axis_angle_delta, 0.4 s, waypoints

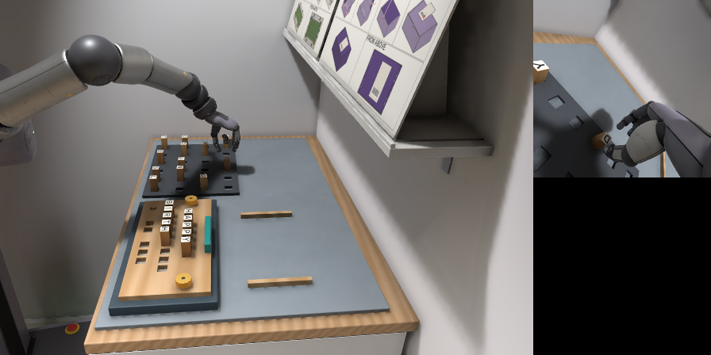R 597 -24 82, 0 0 -100, 98 -19 0, 17, tips 13 19 104, 13 60 106, 6 36 62, -8 34 55. Base. Camera 389 -1061 552, 26 84 -47, 96 -28 3

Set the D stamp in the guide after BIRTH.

position: 0.1 0.0 -3.2; rotation: 0.67 0.74 -0.01 0.1; gripper: 1.6; thumb: 0.0 0.0 0.0; index: 0.0 0.0 0.0; middle: 0.0 0.0 0.0; ring: 0.0 0.0 0.0
base: 0.0 0.0 0.0
